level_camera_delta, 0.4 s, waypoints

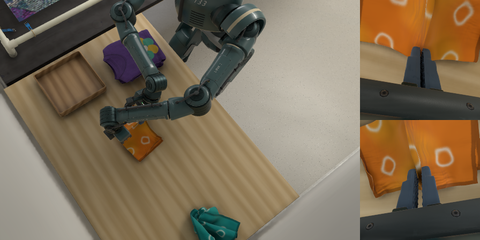R -95 1436 641, -30 91 -28, -66 1 75, 7. L -163 1439 575, 11 99 9, 67 0 -74, 3. Base. Camera 2298, 4 91 41, 100 -4 0

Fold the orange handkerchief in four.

R500453501500499500497 L499454500500499500498
